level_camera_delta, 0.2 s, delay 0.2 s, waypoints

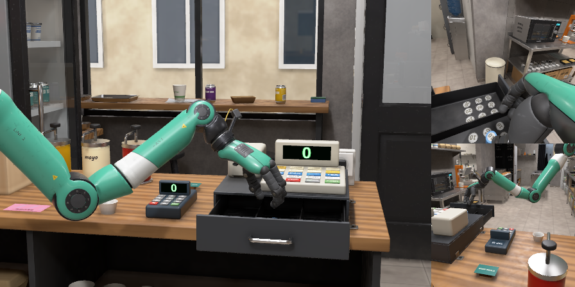R 133 400 1543, 33 91 27, 63 0 -77, 45, tips 21 25 153, 30 91 155, 6 91 154. Camera 519, 0 17 99, 100 0 0

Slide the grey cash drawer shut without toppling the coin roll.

R435494431499472500499t500500500i500500500m500500500
